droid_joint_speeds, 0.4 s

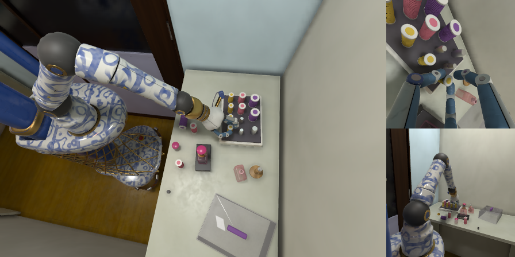R joints 4 38 0 99 0 0 60, 713 -49 113, 68 -5 -73, 30 -89 35, 20, tips 0 -20 146, 13 8 144, -17 10 146. Torso joints 525. Base. Camera 644 -327 831, -11 35 -93, 99 3 -10

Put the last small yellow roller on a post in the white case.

[-0.01, 0.06, 0.00, 0.00, 0.01, -0.06, 0.00, 0.81, 0.000, -0.009, 0.001, 0.008, 0.004, 0.002, -0.009, 0.007, 0.001, 0.000, 0.000, 0.000, 0.000]
